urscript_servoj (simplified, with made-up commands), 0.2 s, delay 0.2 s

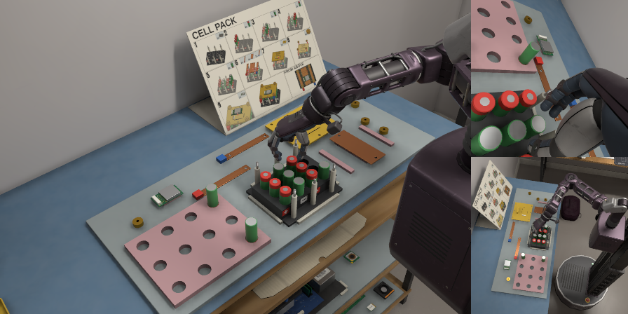R joints 88 38 -91 117 66 -58 38, 462 5 991, -1 1 -100, 67 74 0, 33, tips 12 17 104, 20 62 105, 6 63 105, -9 34 55, -18 33 50. Torso joints 675. Base. Camera -198 542 1708, 66 -39 -65, -54 -84 -4
servoj([1.5366, 0.6556, -1.5890, 2.0449, 1.1538, -1.0050, 0.6667])
rq_move(150)
set_thumb([0.012, 0.017, 0.104])
set_index([0.020, 0.062, 0.105])
set_middle([0.006, 0.063, 0.105])
set_ring([-0.009, 0.034, 0.055])
set_little([-0.018, 0.033, 0.050])
set_torso([0.675])
set_base([0.000, 0.000, 0.0000])

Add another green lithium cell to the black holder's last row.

servoj([1.5227, 0.3323, -1.5955, 1.7253, 1.1521, -0.9813, 0.6337])
set_middle([0.006, 0.062, 0.105])
set_torso([0.677])
set_base([0.000, 0.000, 0.0001])
